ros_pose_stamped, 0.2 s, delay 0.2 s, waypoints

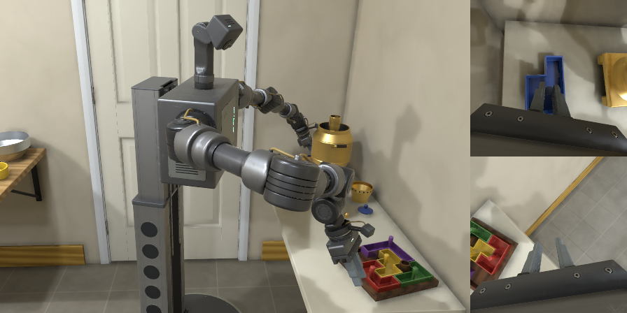R 559 -329 171, 47 -17 -87, -33 -94 0, 28. L 435 841 50, 50 2 -87, 4 -100 0, 15. Base. Camera 388 -1257 861, -17 91 -38, 98 19 3
right_pose: {position: {x: 0.5589, y: -0.3292, z: 0.1710}, orientation: {x: 0.952, y: -0.162, z: 0.256, w: 0.043}}
right_gripper: {position: 0.0279}
left_pose: {position: {x: 0.4346, y: 0.8409, z: 0.0497}, orientation: {x: -0.966, y: -0.019, z: -0.258, w: 0.005}}
left_gripper: {position: 0.0149}
base: {forward: 0.0000, left: 0.0000, turn_left: 0.000}

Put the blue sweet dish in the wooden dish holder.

right_pose: {position: {x: 0.5597, y: -0.3289, z: 0.1711}, orientation: {x: 0.952, y: -0.162, z: 0.256, w: 0.043}}
left_pose: {position: {x: 0.4323, y: 0.8405, z: 0.0816}, orientation: {x: -0.965, y: -0.019, z: -0.262, w: 0.007}}
left_gripper: {position: 0.0000}
base: {forward: -0.0001, left: 0.0000, turn_left: -0.001}
